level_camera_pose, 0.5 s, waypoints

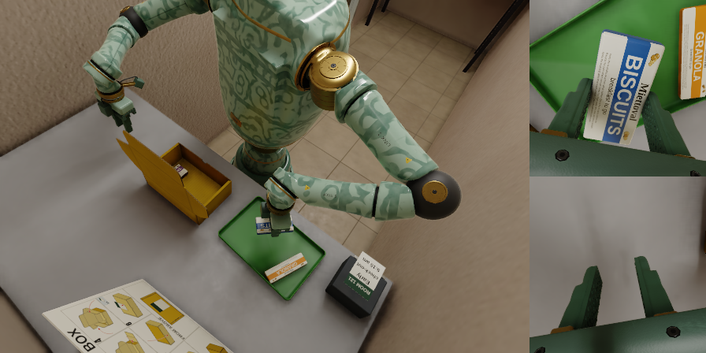R -389 741 652, -3 100 -4, 82 1 -57, 34. L 98 766 339, 0 100 1, 12 0 -99, 49. Base. Camera 876, 8 84 54, 100 -9 0
R403685413497600496582501443034 L525691335500600501512500401049 B500500500

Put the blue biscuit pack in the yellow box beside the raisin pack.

L485689357500600501563501422048
